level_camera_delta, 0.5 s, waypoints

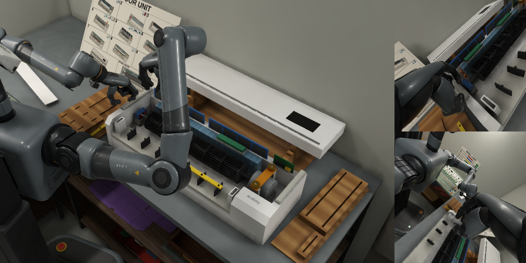R -130 770 993, -6 100 5, -87 -8 49, 15, tips 16 31 123, 25 63 125, 6 62 124, -13 40 67. L -269 1004 1201, 9 99 -8, -87 4 -48, 12, tips 17 -26 107, 26 -66 109, 6 -44 74, -13 -40 67. Base. Camera 1165, 0 69 72, 100 0 0

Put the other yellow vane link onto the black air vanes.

R500500500500500500501t500499500i500500500m500501500r500500500 L435526562500567501501t500500500i500500500m500500500r500500500 B500500500
